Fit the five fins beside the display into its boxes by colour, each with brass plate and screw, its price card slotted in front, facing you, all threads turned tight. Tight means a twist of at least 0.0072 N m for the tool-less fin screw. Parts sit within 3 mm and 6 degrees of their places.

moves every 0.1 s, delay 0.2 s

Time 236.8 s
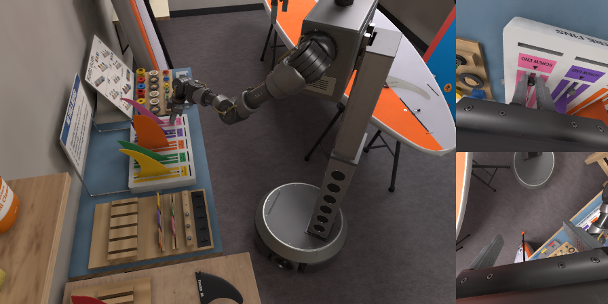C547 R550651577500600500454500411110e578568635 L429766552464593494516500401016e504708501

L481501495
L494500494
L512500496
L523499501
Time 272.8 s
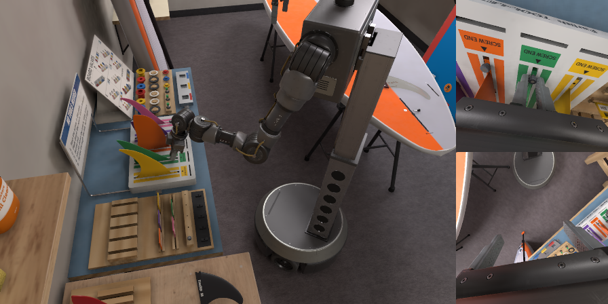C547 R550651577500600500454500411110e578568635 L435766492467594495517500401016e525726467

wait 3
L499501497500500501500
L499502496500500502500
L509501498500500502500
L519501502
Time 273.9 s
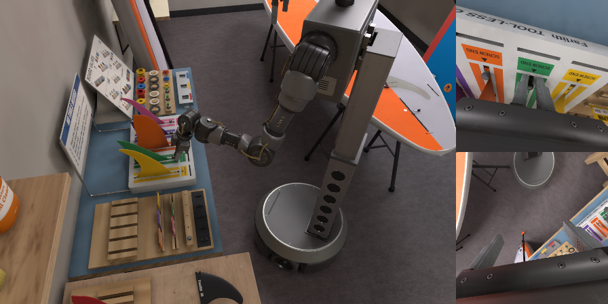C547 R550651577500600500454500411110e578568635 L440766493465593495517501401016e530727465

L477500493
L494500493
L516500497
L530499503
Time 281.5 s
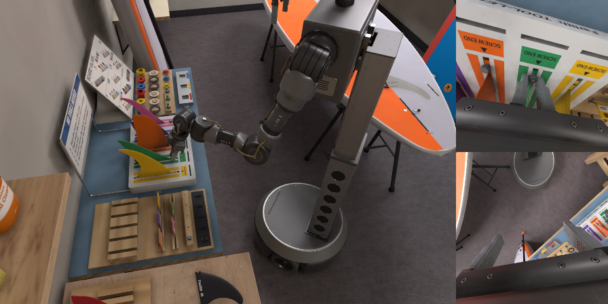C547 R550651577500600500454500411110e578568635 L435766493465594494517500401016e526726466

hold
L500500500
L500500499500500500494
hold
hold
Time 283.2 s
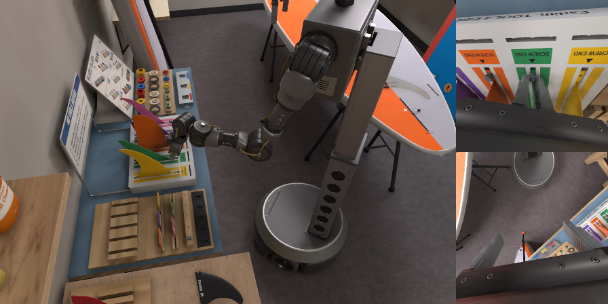C547 R550651577500600500454500411110e578568635 L435766493465593504488500401013e528727471

hold
hold
hold
L502492500500493500500
L505485498500487500500
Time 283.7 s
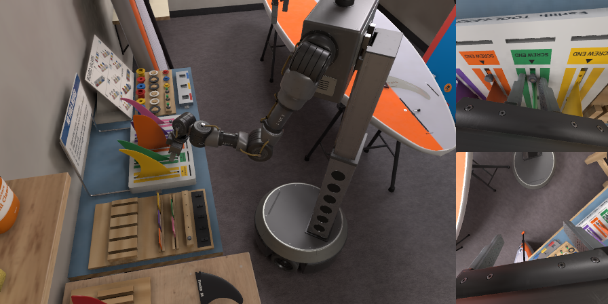C547 R550651577500600500454500411110e578568635 L435766493465593505488500401026e528727471

L508483493500482500500
L509487485500481500500
L510492473500480500500
L511498462500480500500
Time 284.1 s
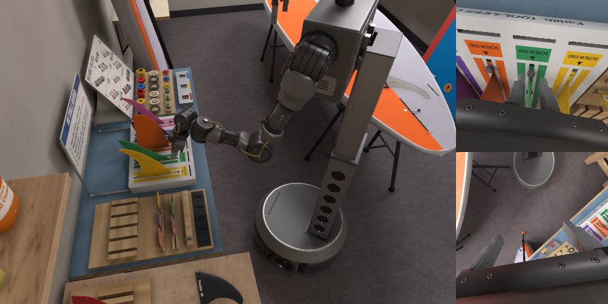C547 R550651577500600500454500411110e578568635 L437761491464593498506500400026e528727469

L513501452500480500500
L514501447500481500500
L515501444500486500500
L516502442500491499500
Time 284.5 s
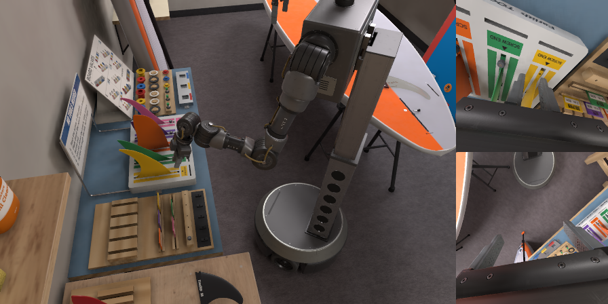C547 R550651577500600500454500411110e578568635 L442760475466593489534501406026e532728461

L517502441
L516501442499499500500
L516502441
L516501441
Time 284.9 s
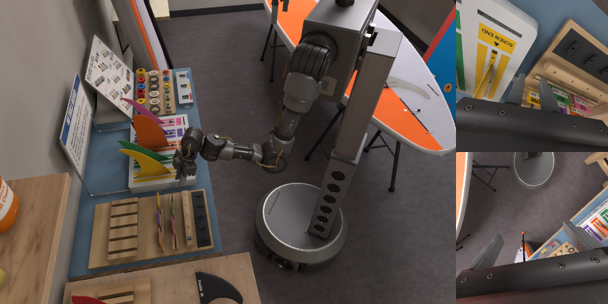C547 R550651577500600500454500411110e578568635 L448761451469594486544501410026e540730458

L516502441
L515501442
L515502441
L515501442
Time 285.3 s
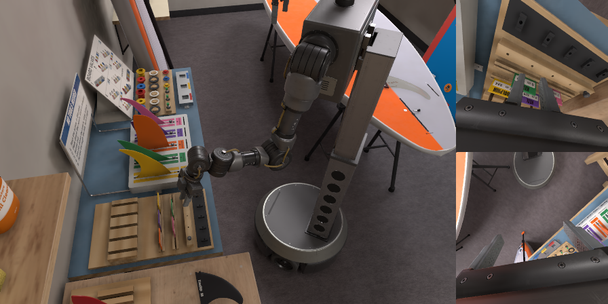C547 R550651577500600500454500411110e578568635 L455761428468594485544501410026e542731462

L514501445
L513501450
L509501464
L506500477
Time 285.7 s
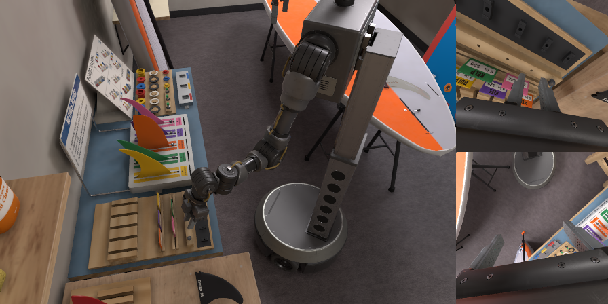C547 R550651577500600500454500411110e578568635 L461762402468594485544501410026e534728461

L503499490
L501499496
hold
hold
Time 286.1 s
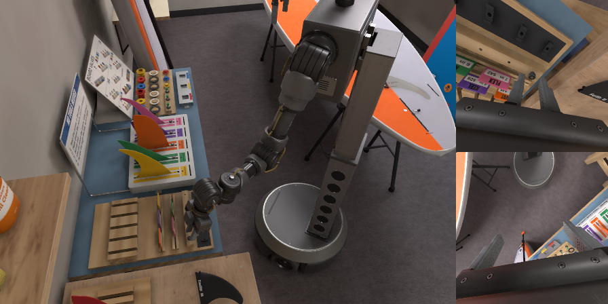C547 R550651577500600500454500411110e578568635 L463762396468594485544500410026e532728458

hold
L497505499
L494509498
L494511497
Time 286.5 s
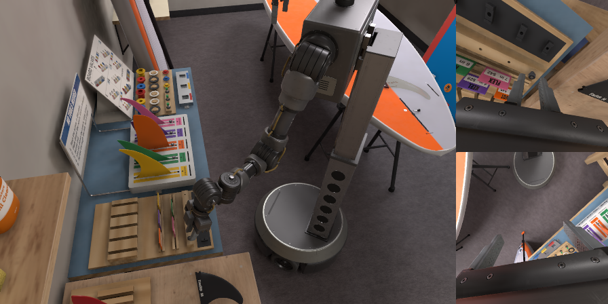C547 R550651577500600500454500411110e578568635 L462762396468594485544500410026e532728458

L495510497
hold
hold
hold
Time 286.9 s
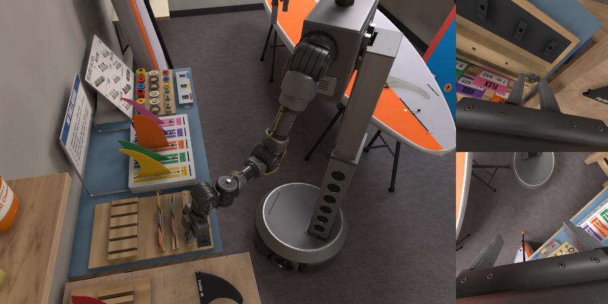C547 R550651577500600500454500411110e578568635 L460767395468594485544500410026e533727456

L500500501500500500474
hold
hold
hold
hold
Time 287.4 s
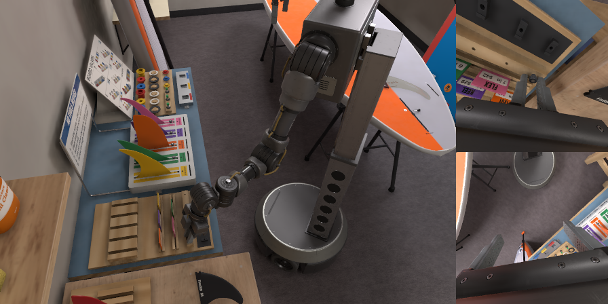C547 R550651577500600500454500411110e578568635 L460767395468594485544500410014e533727455

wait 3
L500490500
L500480501
L498473506
L496474516
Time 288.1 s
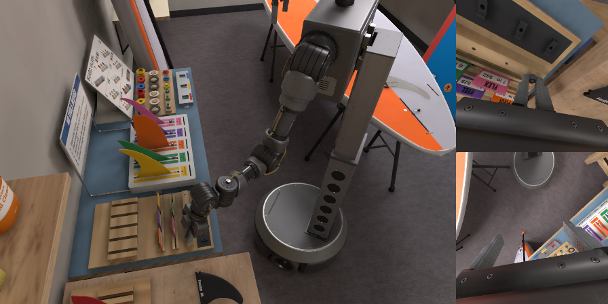C547 R550651577500600500454500411110e578568635 L460764395468594485544500410013e532727456

L491483531
L488494544
L486501552
L486501554
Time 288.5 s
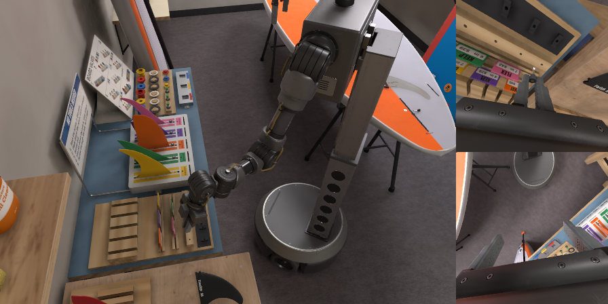C547 R550651577500600500454500411110e578568635 L458756401468594484544500410013e531727459

L485501554
L485501553
L484501553
L484500553
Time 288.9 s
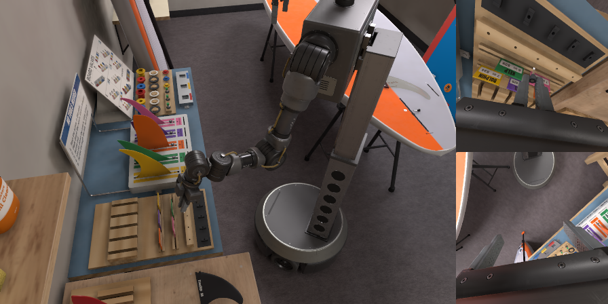C547 R550651577500600500454500411110e578568635 L453756423469594484544500410013e537729461

L485500553
L485501554
L485501553
L485502551
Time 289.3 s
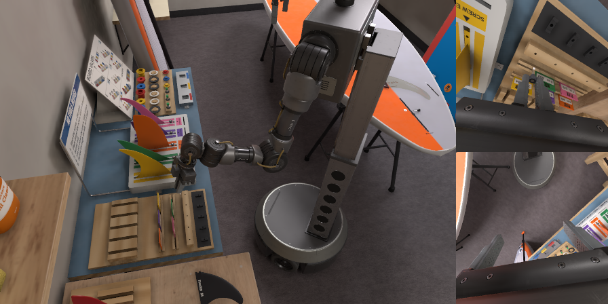C547 R550651577500600500454500411110e578568635 L447757444468594484544500410013e538729459

L486503543
L488505535
L490505524
L494504516
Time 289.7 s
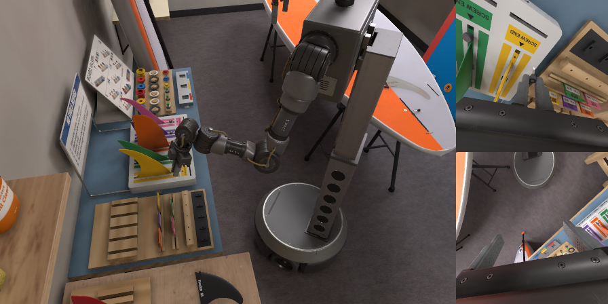C547 R550651577500600500454500411110e578568635 L442758465468594484544500410013e532727457

L497502508
hold
hold
L500500500
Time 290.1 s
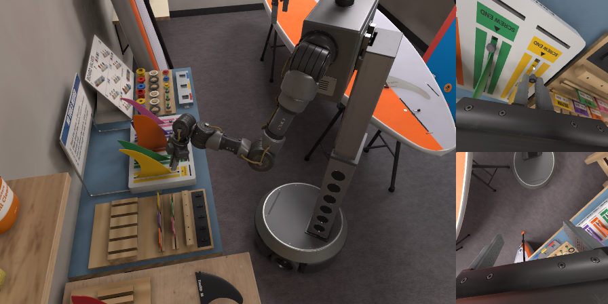C547 R550651577500600500454500411110e578568635 L439759472468594485544500410013e529726458

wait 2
L500501500
L500502500500499499500
L500504501
L500505501500500499500
L500506500
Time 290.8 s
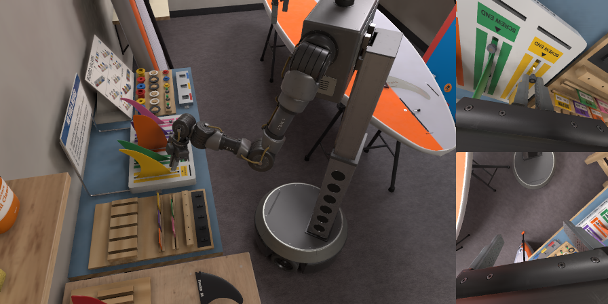C547 R550651577500600500454500411110e578568635 L439760472469594485544500410013e528726458

L500506500499500500500
L500506500497500500500
L500506500497500499500
L501506500498500499500
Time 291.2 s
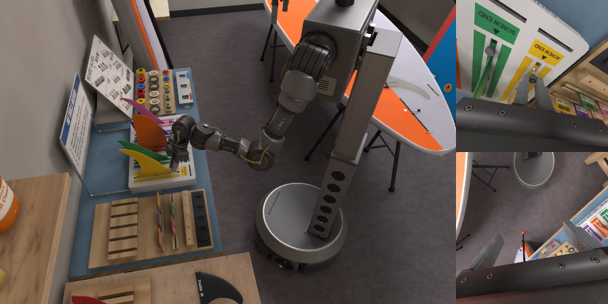C547 R550651577500600500454500411110e578568635 L439762473469594483544499410013e528726457

L500504500499500500500
L500503500
L500503500
L501503500
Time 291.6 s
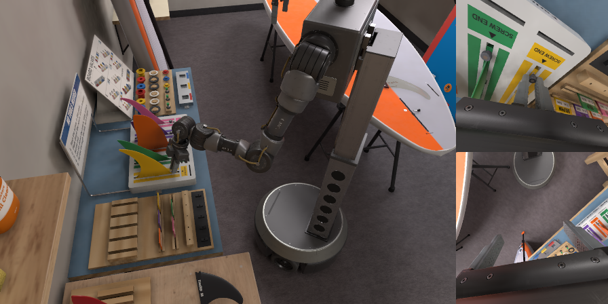C547 R550651577500600500454500411110e578568635 L439764472470593481544496411013e527725455

hold
hold
L500501500501508499500
L500501501502516499500
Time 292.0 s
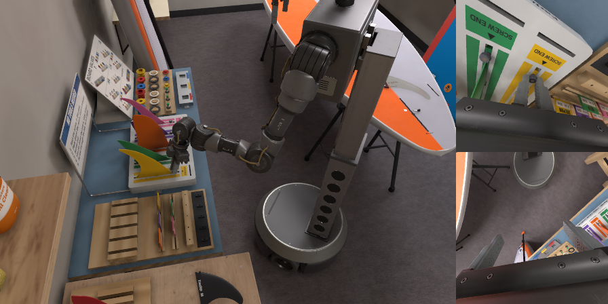C547 R550651577500600500454500411110e578568635 L439765473470593481544496410013e527725455

L500501501503521500500
L500501501503520501510
L500501500502513500503
hold
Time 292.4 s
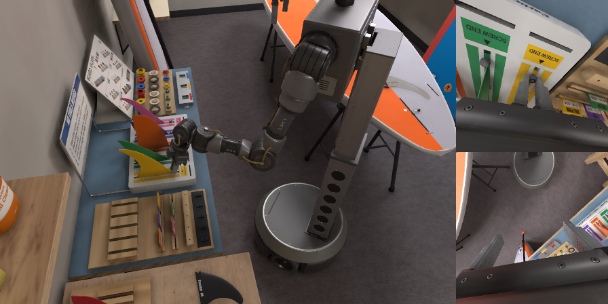C547 R550651577500600500454500411110e578568635 L439765473468594489528498404013e531727460

hold
hold
hold
hold
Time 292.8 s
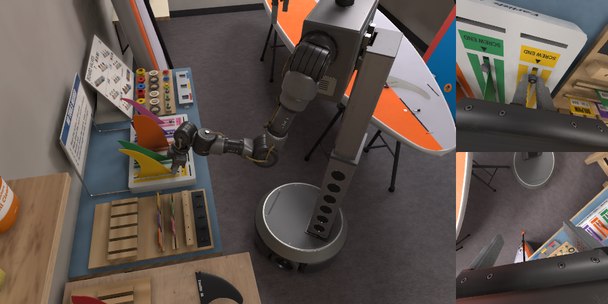C547 R550651577500600500454500411110e578568635 L438766473467594494517500401016e532728464

hold
hold
L499501498500500501500
L500501496500500502500
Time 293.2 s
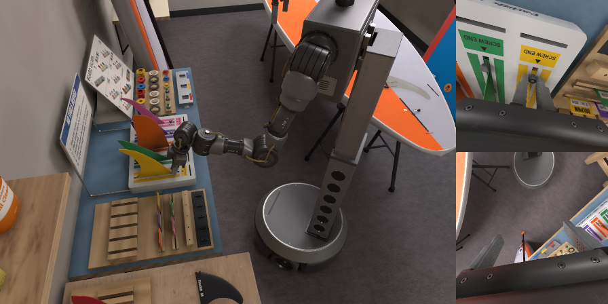C547 R550651577500600500454500411110e578568635 L439766473467594494517500401016e532728464

L509501498
L518500502
L516501505
L505500507
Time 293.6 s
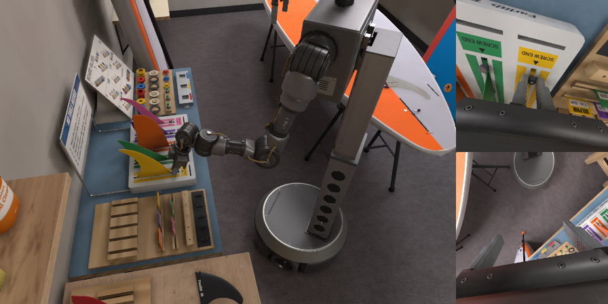C547 R550651577500600500454500411110e578568635 L440766472465593494517500401016e534729464

L485500503
L472501497
L476500493
L492500493
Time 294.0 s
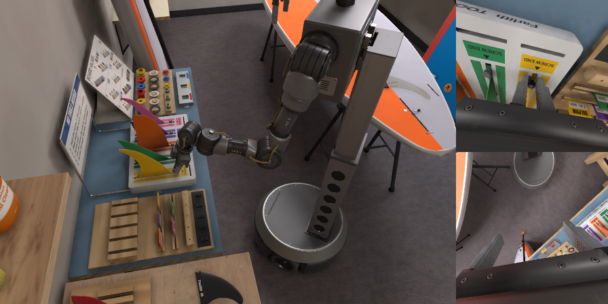C547 R551651577500600500454500411110e578568635 L440766473465593494517500401016e535729463

L516500497
L530499503
L525499506
L508499507
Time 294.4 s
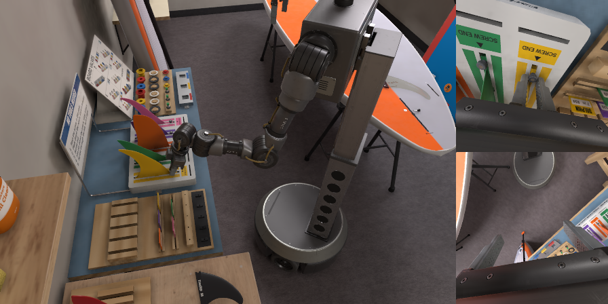C547 R550651577500600500454500411110e578568635 L439766472465594494517500401016e532728464

L484500503
L470502497
L476501493e477493497
L493500493
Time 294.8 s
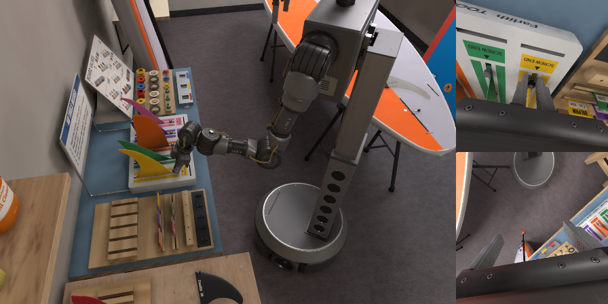C547 R551651577500600500454500411110e578568635 L440766473465593494517500401016e535729463

L516499497
L530499503
L525499506
L507500506
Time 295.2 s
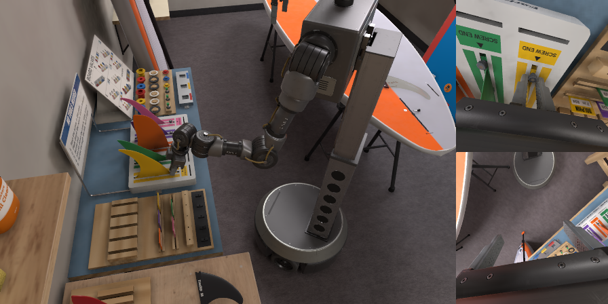C547 R550651577500600500454500411110e578568635 L439766472465593494517500401016e532728463

L484501503
L470501497
L476500493
L493500493
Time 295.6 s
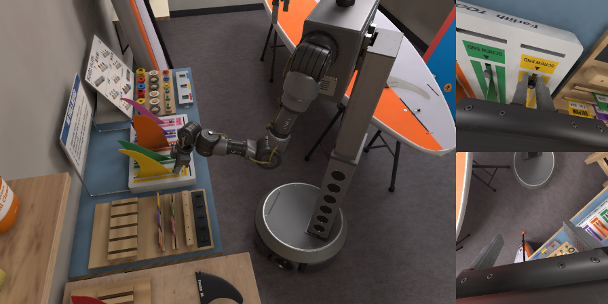C547 R551651577500600500454500411110e578568635 L440766473465593494517500401016e535729463

L517499498
L530499503
L525500506
L507500506
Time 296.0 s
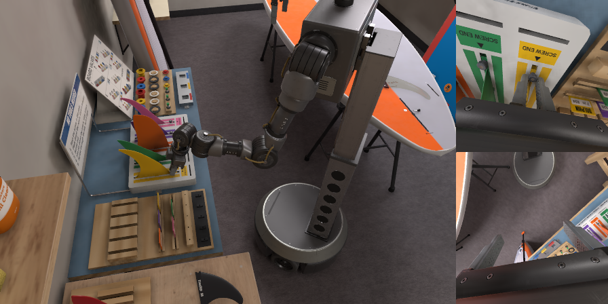C547 R550651577500600500454500411110e578568635 L439766472465593494516500401016e532728463

L484500502
L470501497
L476500494
L493500494
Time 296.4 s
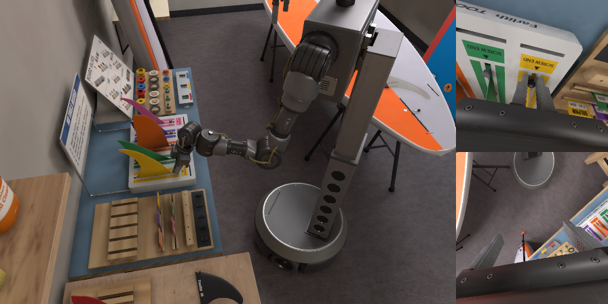C547 R551651577500600500454500411110e578568635 L440766473465593494517500401016e535729463

L516499497
L530498503
L525500506
L508500506
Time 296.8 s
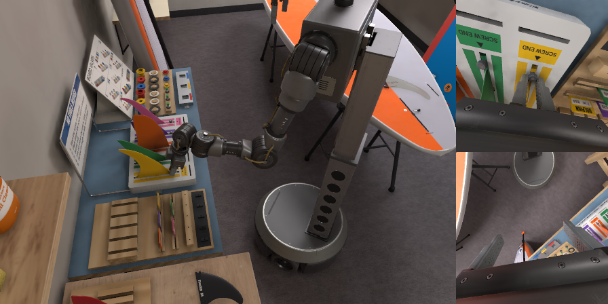C547 R550651577500600500454500411110e578568635 L439766472465593494517500401016e531728463

L485500502
L471501497
L475500494
L493500494
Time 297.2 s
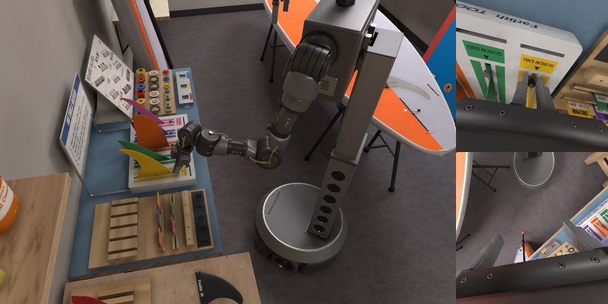C547 R551651577500600500454500411110e578568635 L440766473465593494517500401016e535729463

L516499497
L530499503
L525500506
L508500506
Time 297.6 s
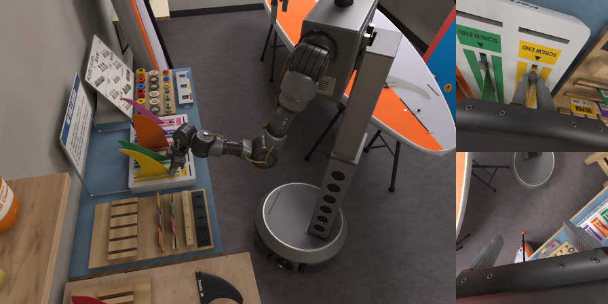C547 R550651577500600500454500411110e578568635 L439766472465593494517500401016e532728463

L484500502
L470501497
L476500494
L494500494
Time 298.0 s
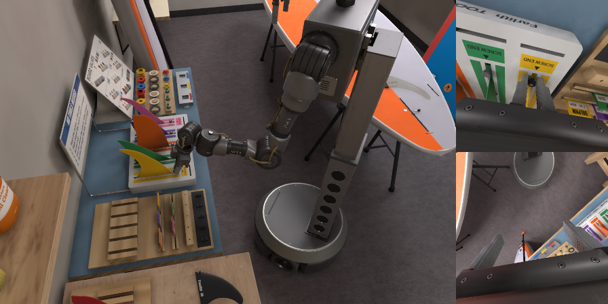C547 R551651577500600500454500411110e578568635 L439766473465593494517500401016e535729463

L517499497
L530498503
L525500506
L507500506
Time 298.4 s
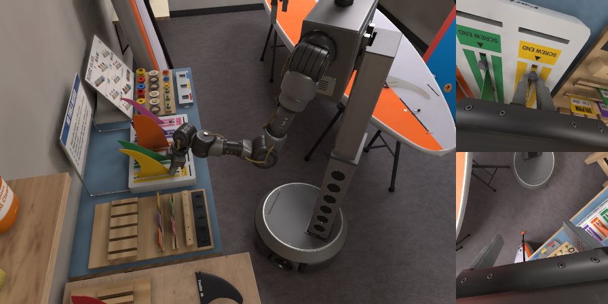C547 R550651577500600500454500411110e578568635 L439766472465593495517500401016e532728463

L484501502
L471501497
L476500494
L493500494
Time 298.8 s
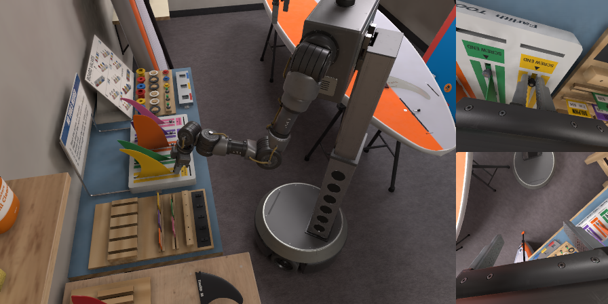C547 R551651577500600500454500411110e578568635 L440766473465593494517500401016e535729463

L514499497
L526498502
L522500506
L508500506
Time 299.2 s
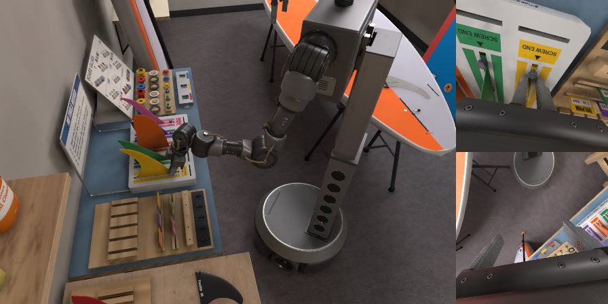C547 R550651577500600500454500411110e578568635 L438766472465593494517500401016e532728463

L489501503
L477501498
L481500495
L495500494
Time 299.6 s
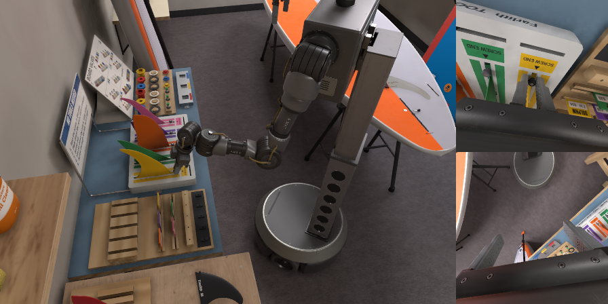C547 R551651577500600500454500411110e578568635 L440766473465593494517500401016e535729463

L513500497
L523499502
L520500505
L506499505
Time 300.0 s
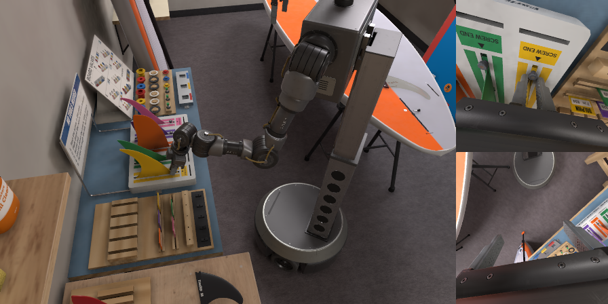C547 R550651577500600500454500411110e578568635 L439766472465593494517500401016e532728463

L488500503
L477501499
L481500495
L495500494
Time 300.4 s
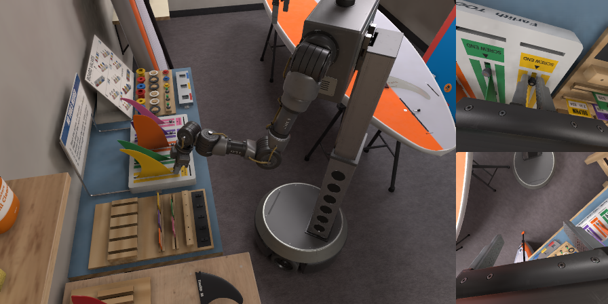C547 R551651577500600500454500411110e578568635 L440766473465593494517500401016e535729463

L512500497
L522499502
L520500504
L507500505
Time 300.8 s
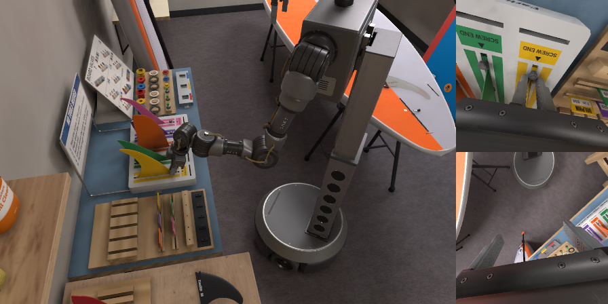C547 R550651577500600500454500411110e578568635 L439766472465593494517500401016e532728463

L493501504
L485501501
L487500500
hold
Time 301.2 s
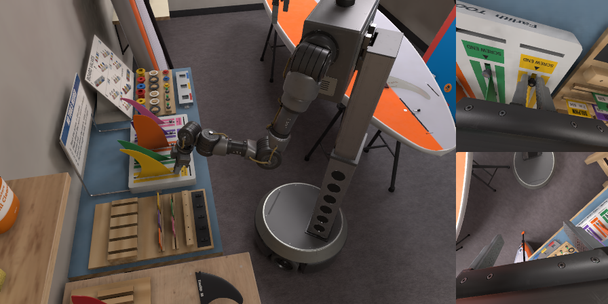C547 R550651577500600500454500411110e578568635 L441766473465593494517500401016e535729463

hold
hold
L500499501
L500499501
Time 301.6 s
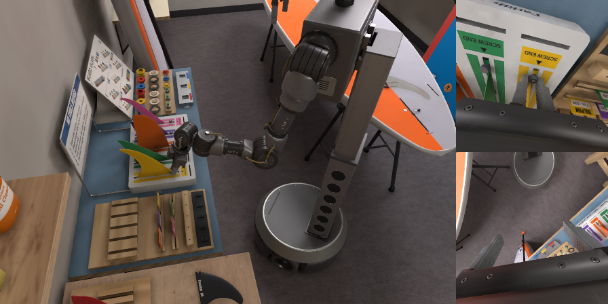C547 R550651577500600500454500411110e578568635 L438766473465594494517500401016e532728463

L500499500
L500499499
hold
hold
L500500499500500500494
